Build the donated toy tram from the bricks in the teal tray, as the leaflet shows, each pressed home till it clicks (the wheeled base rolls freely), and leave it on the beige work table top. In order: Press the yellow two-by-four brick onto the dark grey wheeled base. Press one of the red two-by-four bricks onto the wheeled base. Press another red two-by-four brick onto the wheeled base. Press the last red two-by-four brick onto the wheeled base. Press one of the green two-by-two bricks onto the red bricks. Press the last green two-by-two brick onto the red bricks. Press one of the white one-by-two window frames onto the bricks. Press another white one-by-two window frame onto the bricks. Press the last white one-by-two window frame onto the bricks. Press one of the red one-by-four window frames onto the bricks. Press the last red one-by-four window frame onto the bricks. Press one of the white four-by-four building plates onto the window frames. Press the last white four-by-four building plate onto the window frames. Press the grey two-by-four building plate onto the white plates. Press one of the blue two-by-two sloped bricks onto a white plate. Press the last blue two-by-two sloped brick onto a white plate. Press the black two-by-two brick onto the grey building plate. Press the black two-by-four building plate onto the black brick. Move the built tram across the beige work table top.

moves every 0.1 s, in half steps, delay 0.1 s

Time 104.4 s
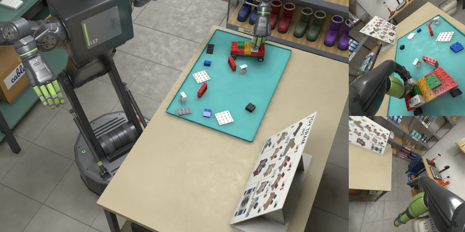C552 R393767488500600500559501419096t515488623i521606624m504606625r487607622l472604602e308744528 L584854633496600497513504599010t515466624i524441625m507441625r490457556l478459551e524784673

hold
hold
hold
L500506500t501487496i498506498m499507498
L500502500t500501500i500501500m500501500
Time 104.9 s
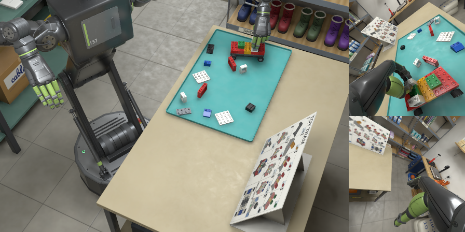C552 R392767488500600500559501419096t515488623i521606624m504606625r487607622l472604602e308744528 L584854633496600496513505599010t515466624i525441625m507441625r490457556l478459551e524784673

L500500500t500502500i500498500m500498500
L498498501t500504500i501496500m500496500
Lt500509500i500490500m500490500r500501502l500501502
Lt500509500i499490500m500491500r500504503l501503503
L497496499t500506500i499494500m499494500r500501505l500502505
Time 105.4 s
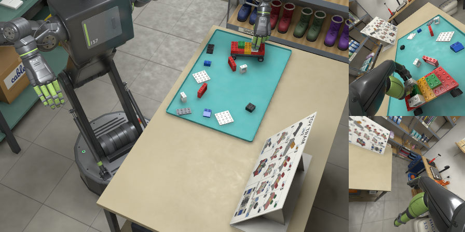C552 R393767488500600500559501419096t515488623i521606624m504606625r487607622l472604602e308744528 L584854633496600496513504599020t515471624i525436625m507436625r490457556l478459551e524784673

Lt500501500r500501503l500501503
Lr500499505l500500502
L498492501l501500502
L498478501
L497464497500498500500t500496500i500504500m500504500r500501503l500500503
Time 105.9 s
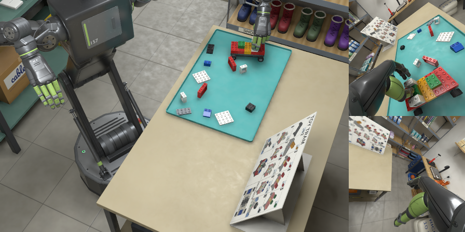C552 R393767488500600500559501419096t515488623i521606624m504606625r487607622l472604602e308744528 L584854633496600496513504599031t515476624i524430625m506430625r490459563l478461556e524784673

L489462483500490500500t501494499i499503499m500503499r500501502l500500502
L478468468502480499500t500497500i500504500m500503500l500500502
L469482456503470497500t500493499i499504499m500504499l501500500
L464496450503464497500t500501501i500501501m500501501l500500501e472464537
L461504447504462498500t500494499i500502499m500503499r500500499l500500499e475476530
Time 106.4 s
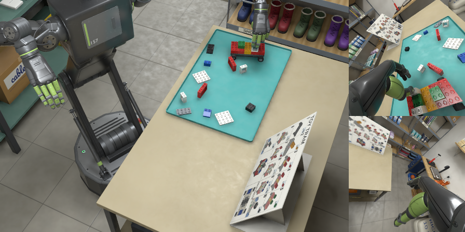C552 R393767488499600500559501419096t515488623i521606624m504606625r487607622l472604602e308744528 L581847627497600497500503600022t515471624i523434625m506434625r490460566l479461559e520776680

L462504444501462497500t500503501i501499501m500499501r500500501l500500501
L466508449503466497500m500499500
L468516455504470498500r500500501
L476530462502476499500
L482544473500482500500
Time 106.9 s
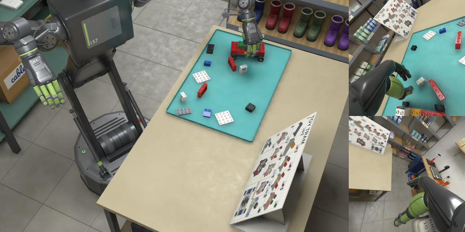C552 R393767488500600500559501419096t515488623i521606624m504606625r487607622l472604602e308744528 L571849614500600500468500595022t515471624i524434626m506434625r490460567l479461560e516770684

L489550485
L496546495500496500500
L500526500
L498508501
hold
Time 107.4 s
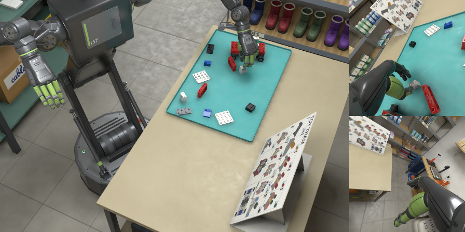C552 R393767488500600500559501419096t515488623i521606624m504606625r487607622l472604602e308744528 L569860610500600500460500592023t515472625i524434626m506434625r490460567l479461560e518773681

hold
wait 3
L500508500
L500518500
L498524501500498500500
L498520501t500494500i500507500m500505500
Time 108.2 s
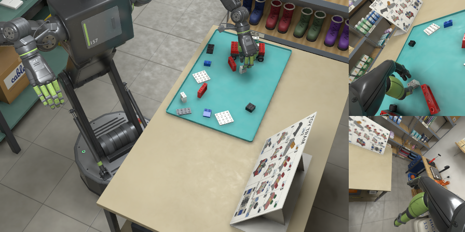C552 R393767488500600500559501419096t515488623i521606624m504606625r487607622l472604602e308744528 L569863611500600500460500592023t515472625i524434626m506434625r490460567l479461560e519774681

L498512501
L498504501t500494500i500507499m500505500
Li499505499m500505500
Lt500500499i499502499m500502500
Lt501491497i499505498m500502498r500500499l500500499
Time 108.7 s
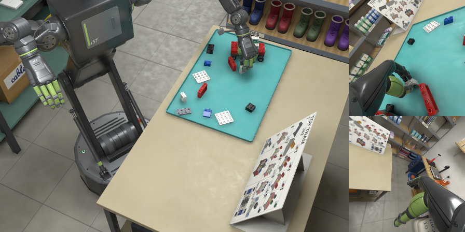C552 R393767488500600500559501419096t515488623i521606624m504606625r487607622l472604602e308744528 L569866611500600500459500591013t515468625i524440626m506439625r490460567l479461560e519776680

Lt502483494i499508497m500505497r500500497l501500497
L499496498t502477492i498510497m499508496
L499488498t502479493r500500497l501499497
L498464501i498511496r500500497l501499497
L499440507500504500500r500500497
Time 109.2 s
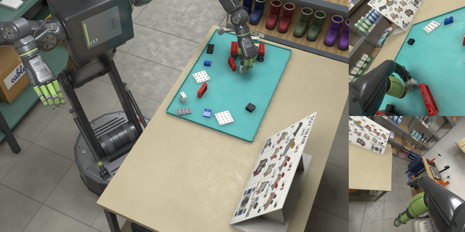C552 R393767488500600500559501419096t515488623i521606624m504606625r487607622l472604602e308744528 L569865610500600500459500591011t515466624i524441626m506440625r490460564l479461557e519775680

L499422529500512500500r500500497l500500498
L498422553500520500500r500500497l500500498
L498440574500530500500
L499460587498536501500r500499497l500499498
L499472591498538501500
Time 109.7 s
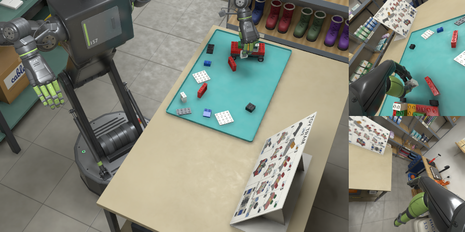C552 R393767488500600500559501419096t515488623i521606624m504606625r487607622l472604602e308744528 L569848621500600501473499596010t514466624i525441625m506440625r491460559l479460553e513767687

L499476593500538500500
L499480587501534502500r499499499l500499499
L500488578501530502500
L501514554500524500500
L500538530502514499500t503480493m500509496r500499499
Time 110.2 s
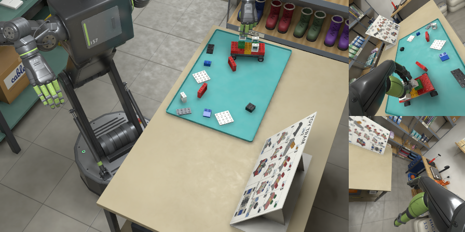C552 R393767488500600500559501419096t515488623i521606624m504606625r487607622l472604602e308744528 L570842644500600499505501600010t514466624i525441625m506440625r490458557l478459551e509768691

L498538512503506501500
L500524504
hold
L497500499
L497498499
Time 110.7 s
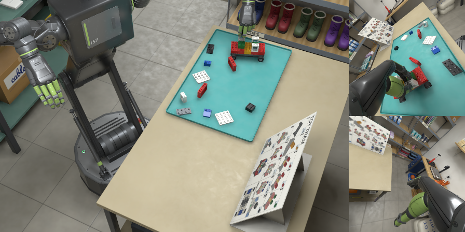C552 R393767488500600500559501419096t515488623i521606624m504606625r487607622l472604602e308744528 L570850649500600500512500599010t514466624i525441625m506440625r490458556l478459551e511771689

hold
hold
hold
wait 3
L500502496494492502500
L501506493489484505500t504480493i497511496
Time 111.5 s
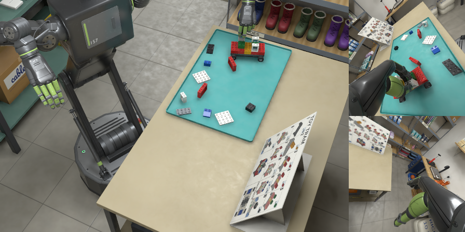C552 R393767488500600500559501419096t515488623i521606624m504606625r487607622l472604602e308744528 L570850649500600500511500599010t514466624i525441625m506440625r490458556l478459551e511770689

L500508494491488504500
L498506494e497510503
L498504494500498500500e497508503
L498504494502500499500e502504499
Le502502499
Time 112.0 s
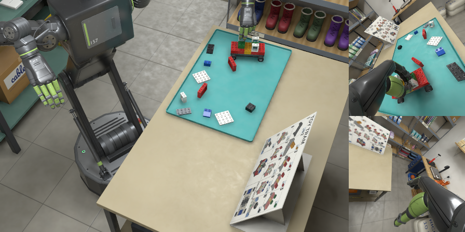C552 R393767488500600500559501419096t515488623i521606624m504606625r487607622l472604602e308744528 L570852647497600495503505600010t515466624i524441626m506440625r490458556l478459551e511772690

hold
hold
hold
hold
hold
